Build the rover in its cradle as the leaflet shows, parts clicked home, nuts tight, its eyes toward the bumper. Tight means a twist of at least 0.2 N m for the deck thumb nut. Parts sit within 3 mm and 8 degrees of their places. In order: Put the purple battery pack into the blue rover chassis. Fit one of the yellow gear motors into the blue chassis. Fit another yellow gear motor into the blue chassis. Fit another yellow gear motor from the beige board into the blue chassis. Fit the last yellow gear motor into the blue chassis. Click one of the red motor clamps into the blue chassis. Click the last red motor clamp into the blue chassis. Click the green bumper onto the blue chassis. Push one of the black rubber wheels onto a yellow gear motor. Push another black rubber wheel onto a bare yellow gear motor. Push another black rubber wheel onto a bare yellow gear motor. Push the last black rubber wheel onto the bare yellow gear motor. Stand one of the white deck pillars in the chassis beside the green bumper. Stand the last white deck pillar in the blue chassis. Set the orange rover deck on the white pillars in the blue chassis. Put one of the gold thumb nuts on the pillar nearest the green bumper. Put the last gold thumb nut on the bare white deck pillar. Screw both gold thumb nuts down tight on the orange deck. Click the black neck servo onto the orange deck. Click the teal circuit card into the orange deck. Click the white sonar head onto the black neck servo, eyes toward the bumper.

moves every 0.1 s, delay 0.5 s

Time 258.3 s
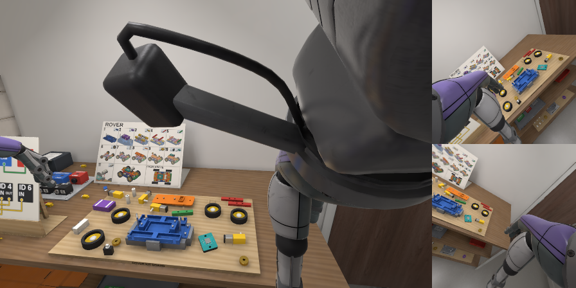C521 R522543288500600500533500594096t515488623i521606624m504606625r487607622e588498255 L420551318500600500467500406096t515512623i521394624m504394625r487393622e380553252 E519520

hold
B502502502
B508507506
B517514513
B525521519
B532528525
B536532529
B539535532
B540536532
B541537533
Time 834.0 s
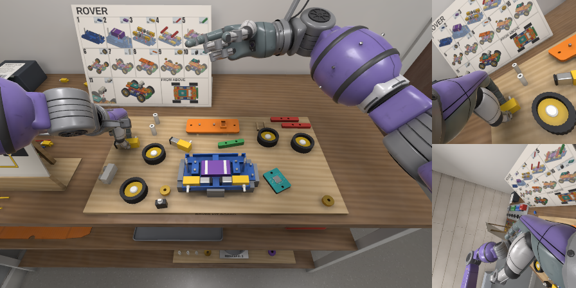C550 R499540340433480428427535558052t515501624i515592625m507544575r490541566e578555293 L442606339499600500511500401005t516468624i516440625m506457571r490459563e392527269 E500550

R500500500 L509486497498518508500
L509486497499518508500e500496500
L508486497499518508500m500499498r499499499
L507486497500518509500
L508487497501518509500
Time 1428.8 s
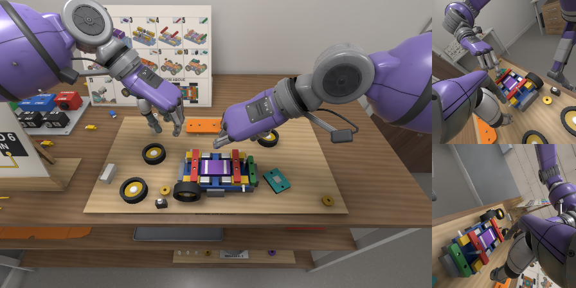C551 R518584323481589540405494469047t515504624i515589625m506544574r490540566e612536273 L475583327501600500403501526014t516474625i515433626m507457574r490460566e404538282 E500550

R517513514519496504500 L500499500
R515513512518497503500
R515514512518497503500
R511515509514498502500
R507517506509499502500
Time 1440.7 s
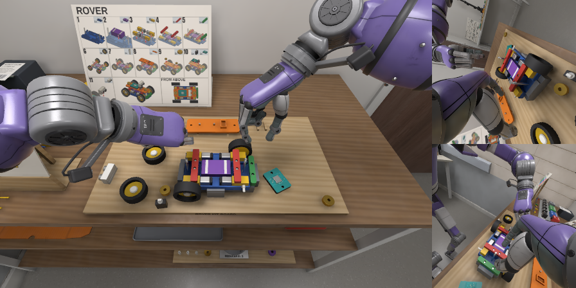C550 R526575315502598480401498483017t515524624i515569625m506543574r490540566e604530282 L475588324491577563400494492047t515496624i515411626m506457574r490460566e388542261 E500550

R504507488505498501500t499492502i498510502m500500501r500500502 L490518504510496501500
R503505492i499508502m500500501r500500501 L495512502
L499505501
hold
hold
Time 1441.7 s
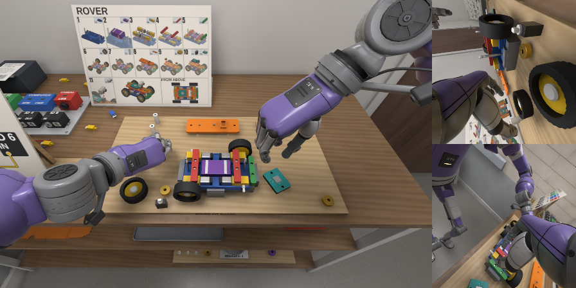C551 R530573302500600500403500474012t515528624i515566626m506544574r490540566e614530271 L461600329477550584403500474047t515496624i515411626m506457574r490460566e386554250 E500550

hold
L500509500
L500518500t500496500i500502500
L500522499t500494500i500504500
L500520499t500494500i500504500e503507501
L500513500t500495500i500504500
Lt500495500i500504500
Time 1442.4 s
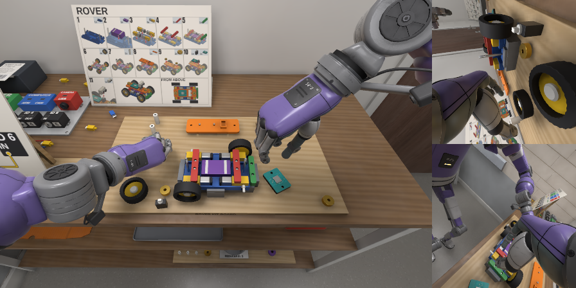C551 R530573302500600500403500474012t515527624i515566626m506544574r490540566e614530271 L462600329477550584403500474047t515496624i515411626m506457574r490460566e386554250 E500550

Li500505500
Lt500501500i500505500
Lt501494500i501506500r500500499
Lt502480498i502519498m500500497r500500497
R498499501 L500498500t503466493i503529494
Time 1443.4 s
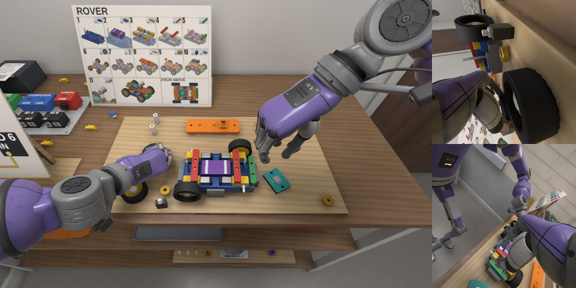C550 R530573302500600500403500474012t515527624i515566626m506544574r490540566e613530272 L462608329477550584403500474034t515487624i516419626m506457572r490460564e387558250 E500550

R469535516e473515522 L511490504481503497500
R471534514e475515518 L510490504481503497500m500500497r500499497
R476531511e478516514 L511491504480503498500
R486526507e487513507 L511491504480502498500
R495522502e495511502 L512491504479502497500m500499498r500499499
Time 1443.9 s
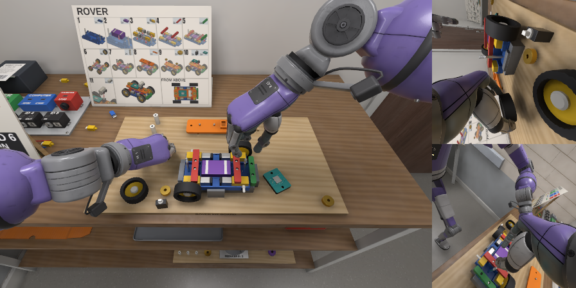C551 R515580309501600499403500474012t515527624i515566626m506544574r490540566e601532284 L465602330481568571403497477034t515486625i515419625m506456568r490460560e387549257 E500550

R500516500e500507499 L511491504480502497500
R500512499 L511491504481502497500
R500509500 L511491504480503497500
R501511501 L511493504480503497500
R502513501i499502500 L512492506480502497500
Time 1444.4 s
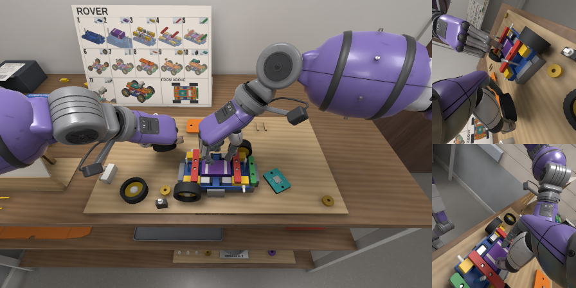C551 R505594314501600500403500474012t515527624i515566626m506544574r490540566e592539290 L471598331487589544402494483034t515486625i515419625m507456564r490458557e392540268 E500550

R502515500i499503500 L511493506481502498500
Rt500500501 L511494506481502498500
Ri499501500 L511496506481502498500
Rt501509498i501492498m500500498r500500499 L511498506481503498500
Rt502518495i503483495m500500497r500500497 L511501506481503498500
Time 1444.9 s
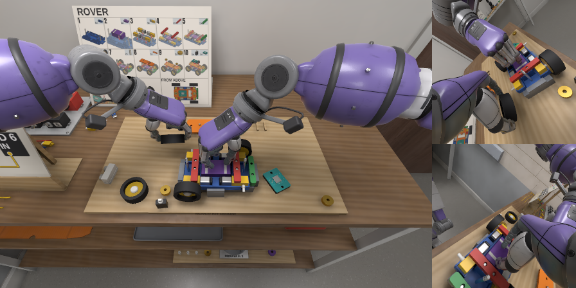C550 R505597315499600500403499474012t515527624i516564625m506544574r490540566e592540290 L477594333494599511401495490034t515486625i515419625m506455563r490458556e401537279 E500550

Rt502523493i503479493 L511505506481502497500
Rt501519494i502486495m500500497r500500497 L511508506481502498500
Rt499489504i497516505m500500502r500500503 L509511505482502498500
Rt498484505r500500503 L509514504484502498500
R499511499499499501500t498481505 L505518501490501499500
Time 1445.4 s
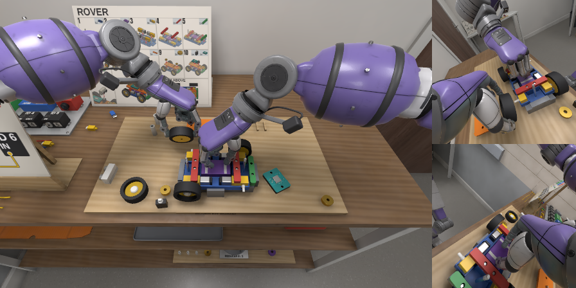C550 R505597315501600501403501474006t516530623i517558623m507544573r490540565e592540290 L483592334497597477400497497034t515486625i515419625m506455563r490458556e415540290 E500550

Rt498481505i498514504m500500502 L502520498
Rt498480504i498514503 L499514498e499504499
Rt498479504i498515503 Le498498500
Rt497478504i498515503
Rt497477503i498514503 L501500502
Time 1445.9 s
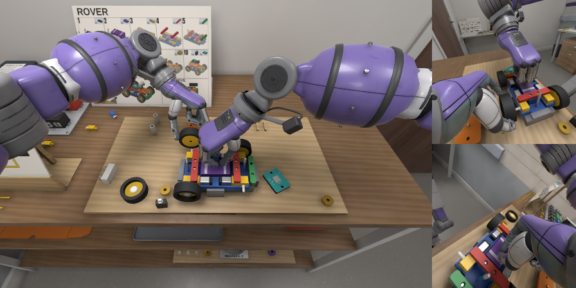C550 R505597315500600501403500474000t516537622i516556623m507544573r490540566e592540290 L488597335500587451400501500034t515486625i515419625m506455563r490458556e431545296 E500550

Rt497477502i498513502 Lt502465491r500499499
R504515500t497477502 L501501500500501500500
Rt497479501 L500502498
L500502497499501500500
Rt498482501 L500501498
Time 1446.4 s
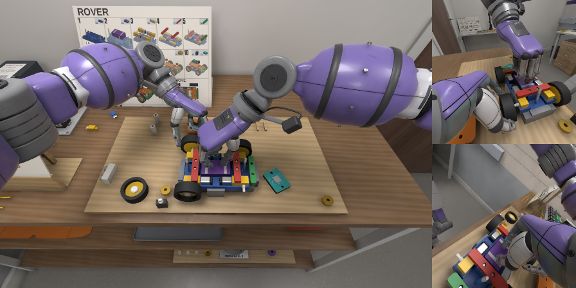C550 R504597315499600500403499474007t516532624i515565625m507544575r490540566e592540291 L488601334500587450400500500034t515486625i515419625m506455563r490458556e433547297 E500550

L501500498
Rt498486501i499507501 L500500498
Rt498488501
Rt499489501i499506501 L500501500
Rt499491501 L500501501
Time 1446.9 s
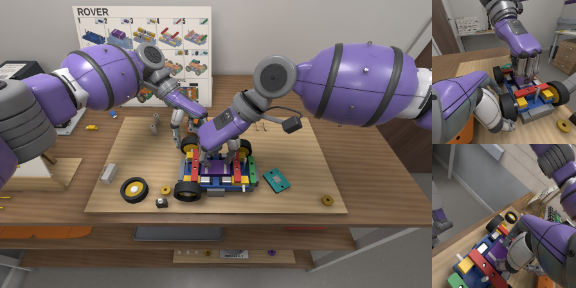C550 R504597315499600500404500474018t515523624i515568626m507544575r490540566e592540291 L488602332499586450400500502034t514486624i515419625m506455563r490457555e433548296 E500550

Rt499492501i499505501
Rt499493502
Rt499495502i499504501
Rt500496502 L500501502
Rt500496501i500502501 L500501503
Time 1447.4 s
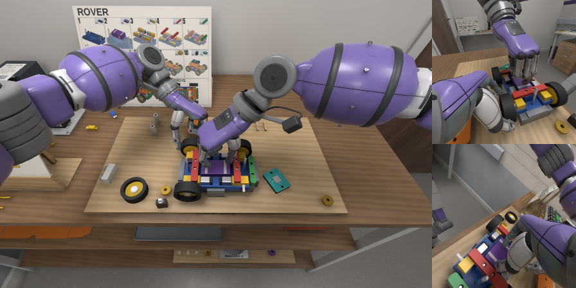C550 R504597315500600501403500474020t514521625i515569626m507544575r490540566e592540291 L488602331499586450400500502034t514486624i515419625m506455563r490457555e431548296 E500550

Rt500496500i500501500
Rt500497500i500501500
Rt500498500i500499500
Rt500499500
Rt500501500i500498500 L500501499
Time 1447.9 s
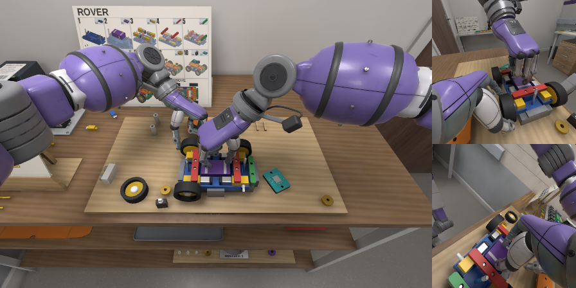C550 R505597315500600501403501474019t514523626i514570626m507544575r490540566e591540291 L488602331499586450400500502034t514486624i515419625m506455563r490457555e432548296 E500550

Rt500502500i500498500 L500501496
Rt500503500i500497500 L500501493
Rt500504499 L500501491
Rt500505499i500496499 L501501489
Rt500506499i500495499 L501502488t507465491
Rt500507499 L501502490
Rt500507499i501495499 L501502491t509465491
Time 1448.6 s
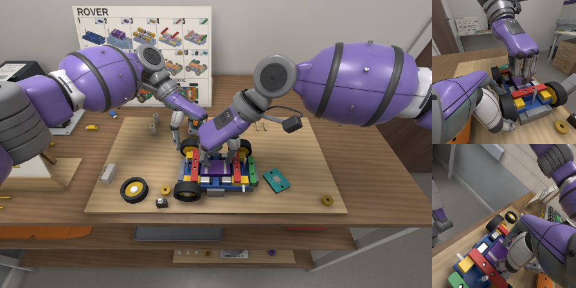C550 R504597315500600501404500474019t514522625i515570626m507544575r490540566e591540291 L487602330499586450400500502034t514486624i515419625m506455563r490457555e430548295 E500550

Rt500508499i501494499 L501502494
L501503499
Rt499509499 L501503503
Ri501494499 L501502504
Rt499510499 L501501504t506465491
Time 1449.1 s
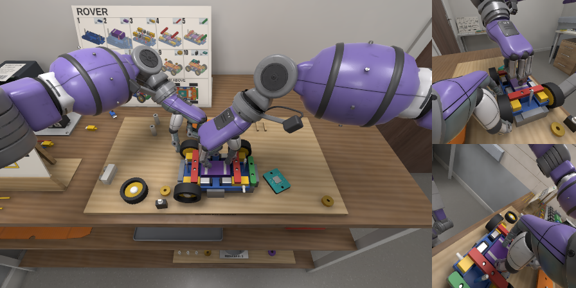C551 R505597315499600500404500474018t515523625i514568626m507544575r490540566e592540290 L487601328500587450400500500034t508486624i513419625m506455563r490457555e426548293 E500550

L500501503500501500500
Rt499510499
Ri500499500 L500501501
Rt500510498i500500501 Lt503465491
R500511499499500501500i500501500 Lt501482497i501518497
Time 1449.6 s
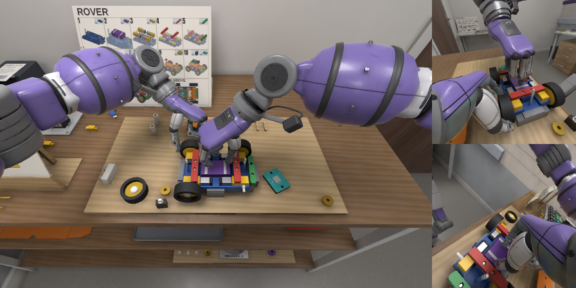C550 R505597315500600501403500474015t515524625i515566625m507544575r490540566e592540290 L488601329499586450400500501034t512486624i515419625m506455563r490457555e429548295 E500550

R500504499i500502500 Lt501500500i500500501
R501500500500500500500i499504501 L500500502t500501500i500499500
R501499500t500499500i499505501 Lt500501500i500499500
Rt500493501i499505501 Lt499501500i500499500
Rt500492502i499504501 Lt500502500i500498500
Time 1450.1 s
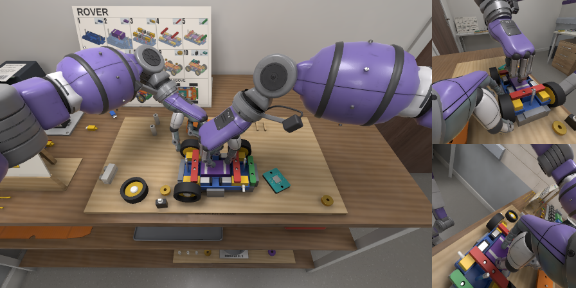C550 R505597315501600501403501474008t515530624i516561625m507544575r490540566e591540291 L488602329499586450400500502034t512486624i515419625m506455563r490457555e429549295 E500550

R500499500i500501500 L500499501t501509500i500491500m500501504r500502504
R500498500 L500498501t502508500i500493500m500500506r500503506
R500492500t500499500 L500494504t502505500i500496500m500500506r500503507
R500484500 L500487508t502500500i500502499m500500506r500501506
R502477503500502500500 L497480506499503500500m500501505r500500505
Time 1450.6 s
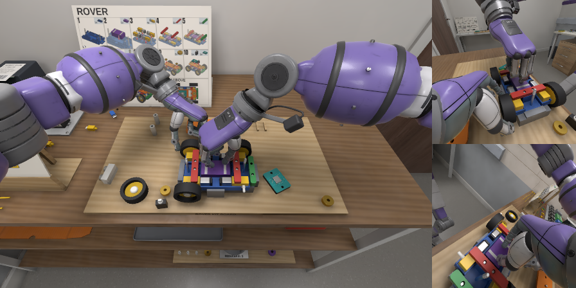C550 R505597315501600501403501474010t515530624i515566625m507544575r490540566e592540290 L488601330499586450400500502039t512490624i515416626m506455563r490457555e430548295 E500550

R506474507500506500500e506484498 L491476499498508501500i500501500
R510474512499511500500e509483495 L484479491496512502500m500500502e502486504
R512472515499515500500e510483494 L479485483495516503500
R513472516500516501500e512485492 L476492479494517503500
R513473516500517501500e511485492 L475497477494517503500
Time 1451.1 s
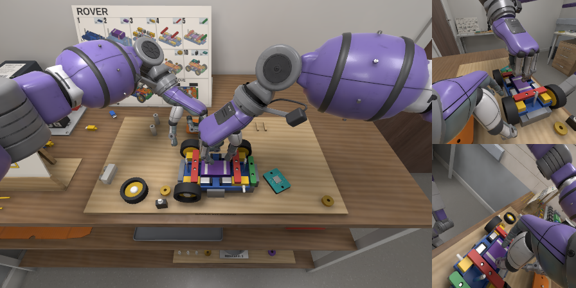C551 R505590315501600501403501475013t515527624i515566625m507544575r490540566e592537290 L487596332498586449400500504047t515496624i515412625m506456572r490460564e432546296 E500550

R514475516500518500500 L474501477494517502500
R513478516500517500500 L474503477494518502500
R512488515500515500500 L474507476493518503500
R511499514500512500500 L476508477494517503500
R509504511500509500500 L476511477494517503500e492498497
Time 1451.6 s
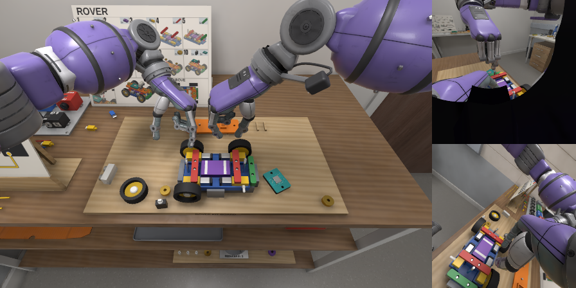C551 R512576322500600500400500500013t515527624i515566625m507544575r490540566e598528286 L476589323481581445405497530047t515496624i515411626m506456574r490460566e430541296 E500550

L477514478494517503500e495492499
L481517482495514502500e499493501
R500501500 L487520488497510501500e502498502
L493516494498506501500e504500501
Le503500501
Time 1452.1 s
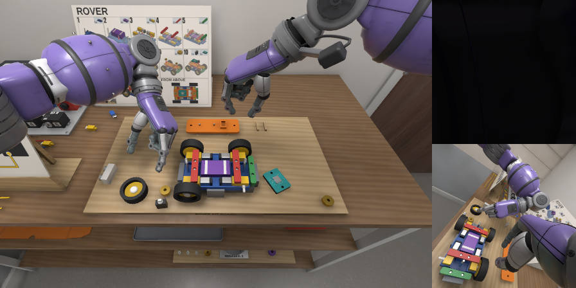C551 R518571330500600500403500525013t515527624i515566625m507544575r490540566e601525284 L462592311460575447419498558047t515496624i515411626m506456574r490460566e425543294 E500550

L500502500
hold
hold
hold
hold
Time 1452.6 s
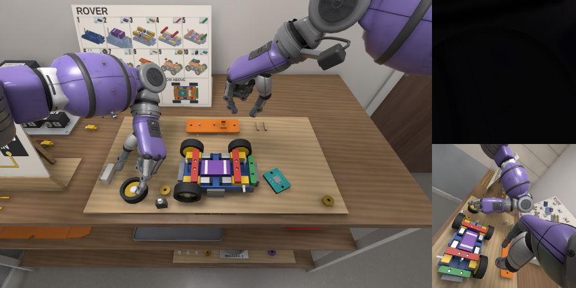C551 R518571330500600500403500526013t515527624i515566625m507544575r490540566e601525284 L455599305450570450429500571047t515496624i515411626m506456574r490460566e425541294 E500550

L500500499
hold
L500500499
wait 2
L501509499
L501518497t500497500i500501500
L501522497t500494500i500504500
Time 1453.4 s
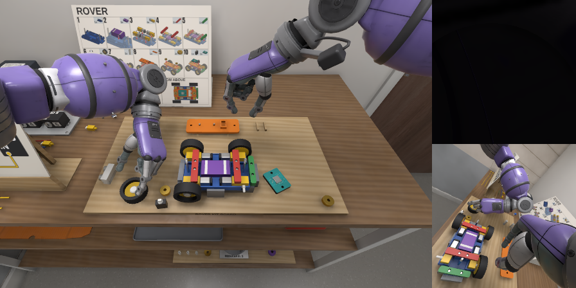C551 R518571330500600500403500526013t515527624i515566625m507544575r490540566e601525284 L455599305450571450429500571047t515496624i515411626m506456574r490460566e425541294 E500550

L501520499
L500512500t500495500i500504500
Lt500496500i500504500
Lt500496500i500504500
L500500500t500501500i500504500
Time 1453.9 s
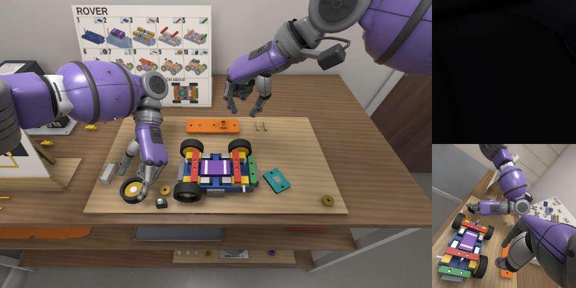C551 R518571330500600500403500526013t515527624i515566625m507544575r490540566e601525284 L455604304450570450429500571046t515494624i515412626m506456574r490460566e426543294 E500550

Lt500494500i500506500
Lt501481498i501519498m500500497r500500498
L500499500t502467494i503530494r500500497
L500493500t503465492i504532492m500500497
L500486500t503464491i504535491m500500497r500500497
L500480500m500500497r500500497e494486500
L500478500m500500497e494485500
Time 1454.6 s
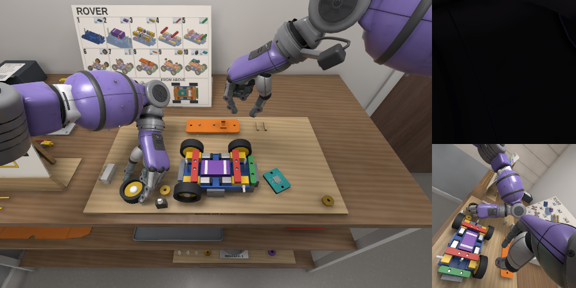C551 R518571330500600500403500526013t515527624i515566625m507544575r490540566e601525284 L456608304450571450429500571036t515488624i515418626m506456573r490460565e427546294 E500550

L500480500m500500497r500500497e495487500
L500486500
L500493500m500500497r500499497
hold
hold
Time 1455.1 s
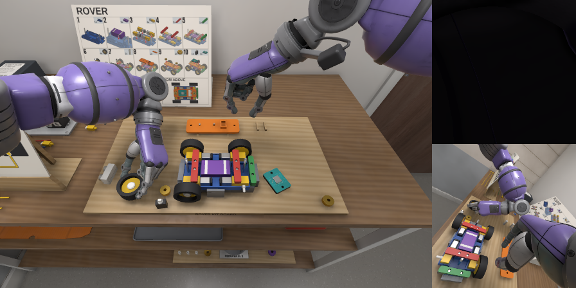C551 R518571330500600500403500526013t515527624i515566625m507544575r490540566e601525284 L456601304450571450429500571034t515486625i515419626m507456568r490460561e425541294 E500550

Lm500499498r500499499
B499500500
B490501499
Lr500499499 B476502499
B464503498
B461502498
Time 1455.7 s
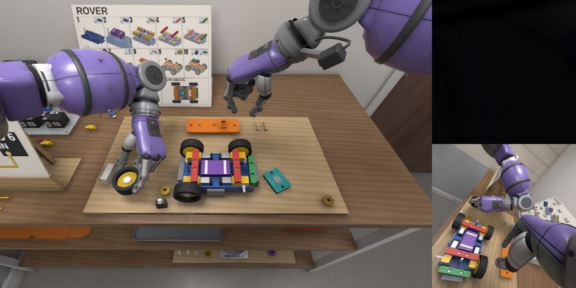C551 R518571330500600500403500526013t515527624i515566625m507544575r490540566e601525284 L456597304450571450429500571034t515486625i515419626m507456564r490459557e424539294 E500550

B471502498
hold
hold
hold
hold
